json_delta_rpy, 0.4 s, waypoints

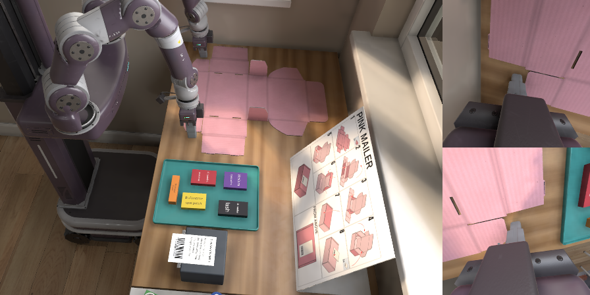R 373 -93 754, 9 -16 -98, -1 -99 16, 0. L 381 310 754, 10 18 -98, -2 -98 -18, 0. Base. Camera 472 -904 1766, 0 60 -80, 100 5 4

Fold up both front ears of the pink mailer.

{"right": {"position": {"x": -0.8, "y": 13.5, "z": 0.8}, "rotation": {"roll": -0.1, "pitch": 0.1, "yaw": -0.5}}, "left": {"position": {"x": -1.6, "y": -14.8, "z": 1.2}, "rotation": {"roll": -0.3, "pitch": 0.1, "yaw": 0.0}}, "base": {"forward": 0.1, "left": 0.0, "turn_left": 0.0}}
